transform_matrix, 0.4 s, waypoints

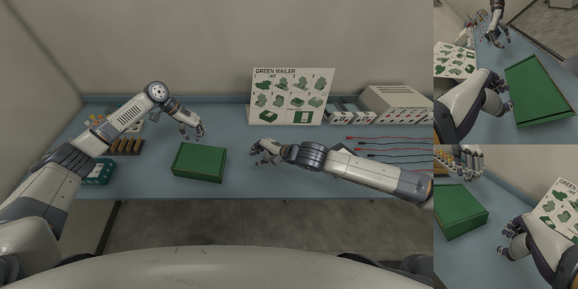R 467 -161 110, 5 32 -95, 94 30 15, 30, tips 15 24 125, 21 69 125, 4 69 126, -13 70 122, -27 72 109. L 548 103 145, -8 0 -100, 4 100 0, 28, tips 15 -27 124, 21 -68 125, 4 -70 125, -13 -71 122, -27 -74 109. Base. Head 0 52. Camera 125 0 636, 62 0 -79, 0 -100 0
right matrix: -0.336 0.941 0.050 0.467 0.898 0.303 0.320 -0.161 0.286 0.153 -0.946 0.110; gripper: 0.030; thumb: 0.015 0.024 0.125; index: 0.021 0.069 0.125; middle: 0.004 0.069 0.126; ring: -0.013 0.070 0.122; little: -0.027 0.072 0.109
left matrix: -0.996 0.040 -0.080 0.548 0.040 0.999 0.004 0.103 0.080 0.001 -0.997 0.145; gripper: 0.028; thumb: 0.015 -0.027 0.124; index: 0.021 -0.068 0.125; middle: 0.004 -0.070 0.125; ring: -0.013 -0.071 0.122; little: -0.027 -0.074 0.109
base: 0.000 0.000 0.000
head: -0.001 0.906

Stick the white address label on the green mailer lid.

right matrix: -0.389 0.906 0.165 0.457 0.873 0.306 0.379 -0.261 0.293 0.292 -0.911 0.102; thumb: 0.015 0.025 0.125; ring: -0.013 0.069 0.122
left matrix: -0.993 0.016 -0.118 0.526 0.015 1.000 0.002 0.115 0.118 0.000 -0.993 0.151; gripper: 0.032; thumb: 0.014 -0.023 0.124; index: 0.021 -0.071 0.125
head: -0.003 0.907
